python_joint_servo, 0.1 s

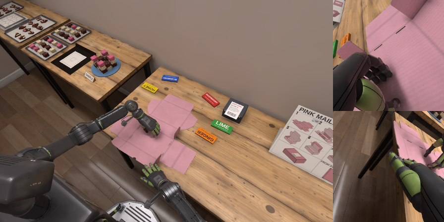R joints 57 61 -97 124 59 -29 1, 311 -117 829, -3 10 -99, 38 92 8, 28, tips 56 104 74, 26 141 101, 4 153 102, -22 145 98, -40 123 85. L joints 50 15 -42 53 74 -76 -72, 552 86 817, 1 -1 -100, -3 100 -1, 43, tips 15 -19 123, 21 -77 125, 4 -77 125, -12 -79 122, -28 -81 109. Torso joints 458. Base. Camera 142 -389 1842, 47 37 -80, 54 -84 -8
right.servo_j([0.996, 1.066, -1.689, 2.161, 1.022, -0.511, 0.017])
right.gripper.move(0.028)
right.move_thumb(0.056, 0.104, 0.074)
right.move_index(0.026, 0.141, 0.101)
right.move_middle(0.004, 0.153, 0.102)
right.move_ring(-0.022, 0.145, 0.098)
right.move_little(-0.040, 0.123, 0.085)
left.servo_j([0.870, 0.257, -0.725, 0.927, 1.294, -1.326, -1.257])
left.gripper.move(0.043)
left.move_thumb(0.015, -0.019, 0.123)
left.move_index(0.021, -0.077, 0.125)
left.move_middle(0.004, -0.077, 0.125)
left.move_ring(-0.012, -0.079, 0.122)
left.move_little(-0.028, -0.081, 0.109)
torso.move(0.458)
base.move(0.000, 0.000, 0.000)

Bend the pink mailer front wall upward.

right.servo_j([0.803, 1.061, -1.594, 2.241, 0.667, -0.579, 0.340])
right.move_index(0.026, 0.143, 0.097)
right.move_middle(0.004, 0.154, 0.101)
right.move_ring(-0.021, 0.145, 0.097)
right.move_little(-0.040, 0.124, 0.082)
left.servo_j([0.859, 0.250, -0.739, 0.895, 1.274, -1.310, -1.272])
left.gripper.move(0.046)
left.move_thumb(0.015, -0.017, 0.124)
left.move_index(0.021, -0.077, 0.126)
